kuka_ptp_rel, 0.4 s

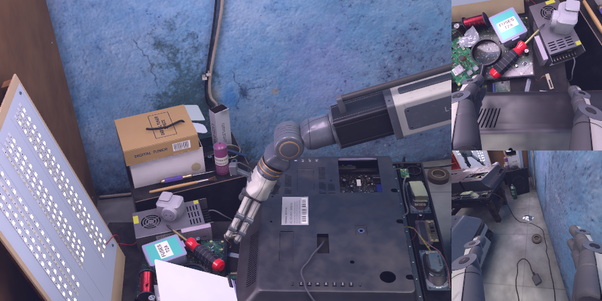R joints 4 71 149 57 -90 -18, 559 -2 136, -12 85 -52, 99 9 -7, 126, tips 0 -75 146, 12 74 147, -12 74 147. L joints 92 74 96 1 -43 83, 35 789 88, 0 51 -86, 100 -7 -5, 126, tips 0 75 145, 12 -74 146, -12 -74 147. Torso joints 174. Camera -1136 638 1126, 80 11 -58, 8 -99 -8

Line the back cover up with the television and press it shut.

L: PTP_REL {A1 -0.05, A2 -2.24, A3 5.2, A4 0.02, A5 2.24, A6 0.00}
